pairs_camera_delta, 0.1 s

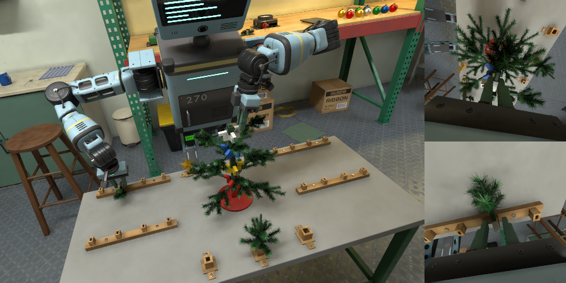R -401 185 1063, 3 66 75, -97 21 -15, 30. L 97 -56 826, -11 84 53, 24 54 -80, 11. Base. Camera 769, -9 -82 -56

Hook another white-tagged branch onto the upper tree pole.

R: position x=+1 y=+3 z=+1 rotation rx=-0.1 ry=+0.0 rz=+0.0 | L: position x=+1 y=+5 z=+4 grip=-11
